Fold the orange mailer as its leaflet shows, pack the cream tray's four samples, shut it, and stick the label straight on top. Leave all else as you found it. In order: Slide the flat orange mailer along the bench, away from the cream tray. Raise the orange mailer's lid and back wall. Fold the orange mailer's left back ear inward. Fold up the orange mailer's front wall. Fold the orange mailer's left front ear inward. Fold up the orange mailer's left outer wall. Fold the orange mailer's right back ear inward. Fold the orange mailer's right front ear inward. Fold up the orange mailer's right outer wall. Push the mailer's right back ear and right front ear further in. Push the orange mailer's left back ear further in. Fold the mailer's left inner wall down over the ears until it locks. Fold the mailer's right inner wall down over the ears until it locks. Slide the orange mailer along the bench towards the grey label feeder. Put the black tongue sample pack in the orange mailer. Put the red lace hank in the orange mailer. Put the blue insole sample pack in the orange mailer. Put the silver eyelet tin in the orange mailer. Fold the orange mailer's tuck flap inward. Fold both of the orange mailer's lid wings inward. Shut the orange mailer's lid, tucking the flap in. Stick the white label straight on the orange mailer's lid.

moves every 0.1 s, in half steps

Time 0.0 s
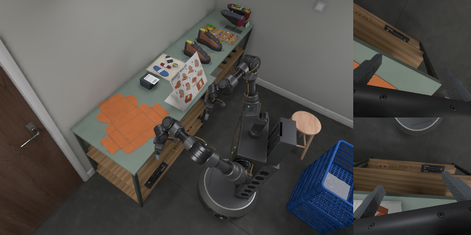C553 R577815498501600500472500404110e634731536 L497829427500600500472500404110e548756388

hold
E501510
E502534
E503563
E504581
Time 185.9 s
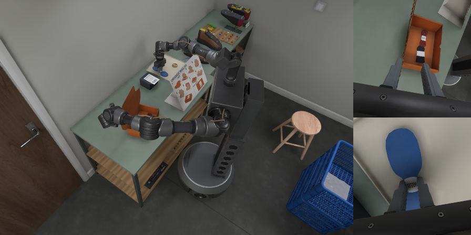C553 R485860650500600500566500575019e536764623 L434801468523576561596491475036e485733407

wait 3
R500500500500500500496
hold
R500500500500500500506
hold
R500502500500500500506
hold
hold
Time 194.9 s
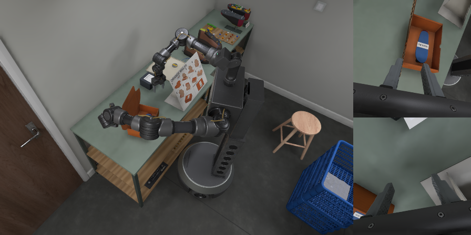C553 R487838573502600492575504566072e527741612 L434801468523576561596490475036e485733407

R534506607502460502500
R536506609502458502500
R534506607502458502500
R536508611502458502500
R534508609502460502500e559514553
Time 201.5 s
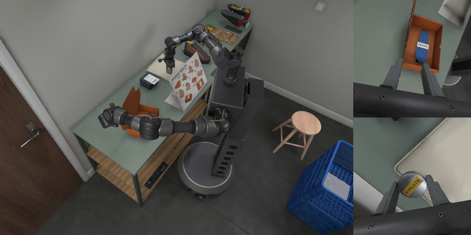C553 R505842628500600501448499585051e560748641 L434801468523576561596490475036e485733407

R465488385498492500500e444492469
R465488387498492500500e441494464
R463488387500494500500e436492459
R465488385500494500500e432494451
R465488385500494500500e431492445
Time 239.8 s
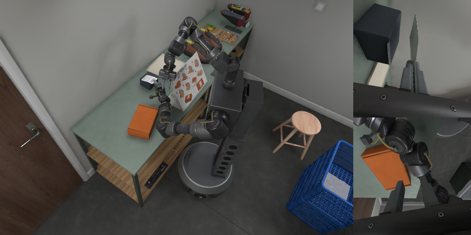C553 R501789527492594467597500477030e535716605 L477829587460502592497400501000e502814458

L497496382499488496500e475510395
L499498384497488497500e483512395
L497498384497488497500e490510398
L497498382499488494500e496508398
L496498378499486494500e500506398
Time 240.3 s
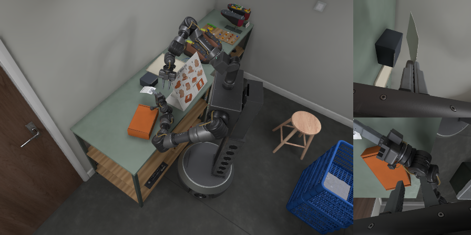C553 R501789527492594467597500477030e535716605 L476828555450507586493400503000e498816432

L496498380499486496500e507504400
L497498382499488496500e511502399
L497498382499488496500e517498400
L496498380499486494500e521498399
L497498384499486494500e526494402
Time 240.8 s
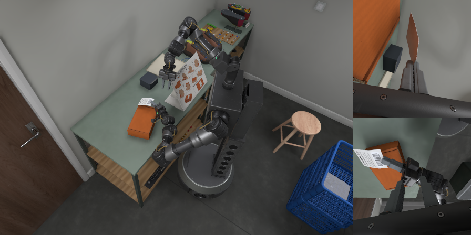C553 R501789527492594467597500477030e535716605 L475827525441510580488401504000e501816408

L497498390497488497500e527490408
L497498402498490498500e525488419
L498500433500492498500
L500500461
L499500478
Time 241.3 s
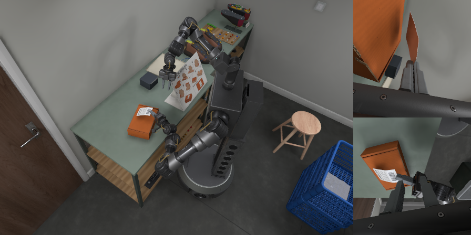C553 R501789527492594467597500477030e535716605 L475826505435513575485401504000e506814391

L499500484500498500500
L500500490
hold
L500500498
hold
hold
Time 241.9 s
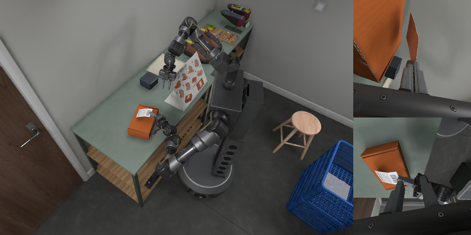C553 R501789527492594467597500477030e535716605 L475826502435513575485401504000e507813388

R487514495500500500470 L500516502
R470530486 L500532502
R448550477 L500542502
R432562470 L498540500
R425572467 L500536500
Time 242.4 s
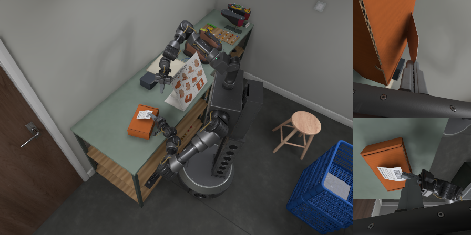C553 R494796524492594467597500478000e528722599 L475832503435513575485401504000e509816389

R425574465 L500532500
R425574465e452548441 L502520500
R423574464e455546436
R421574464
R421576464
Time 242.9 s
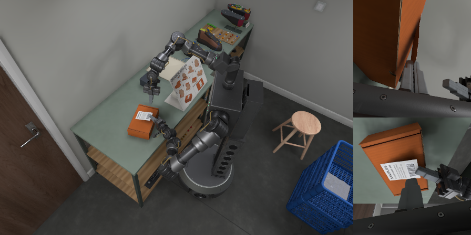C553 R475814515493594467597500478000e516734584 L475838503435513575485401504000e510818389

R421576466
R423574466
R432568470
R443560472
R464550483
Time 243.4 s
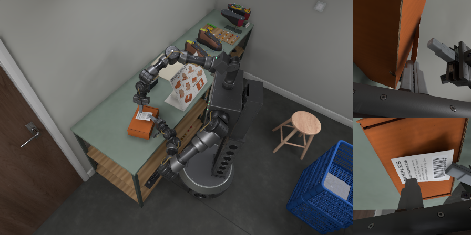C553 R456833506493594467597500478000e509749566 L475838503435513575485401504000e510818389

R482542494500500500500
R494536499
R500532500
R500520500
hold
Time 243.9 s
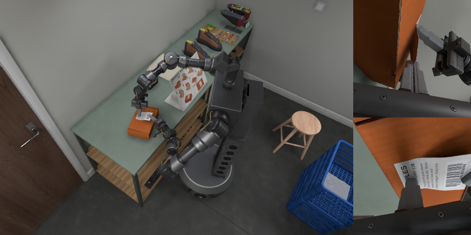C553 R453841505493594467598500478000e508755562 L475838503435513575485401504000e510818390

hold
L500498500500500498514
L500494500
L500490500500500500500
L500490500
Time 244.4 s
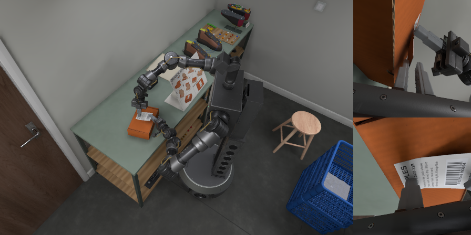C553 R453841505493594467598500478000e508755562 L475837503435513575484401504014e510817389

L498492500
hold
hold
hold
hold
hold
